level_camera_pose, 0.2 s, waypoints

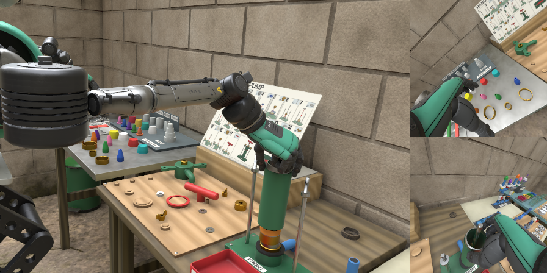R 174 266 707, 12 92 38, 96 -2 -26, 34, tips 18 15 125, 14 81 125, 7 45 63, -10 43 56, -22 42 51. L -440 259 1294, 0 100 0, -81 0 -59, 96, tips 15 12 123, 21 -106 124, 4 -106 125, -12 -107 122, -28 -104 102. Camera 501, 2 27 96, 100 -6 0
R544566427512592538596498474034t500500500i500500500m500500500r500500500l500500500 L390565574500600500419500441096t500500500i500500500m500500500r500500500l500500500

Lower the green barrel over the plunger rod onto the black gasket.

R543567427512592538596498474019t503545484i507454483m500499501
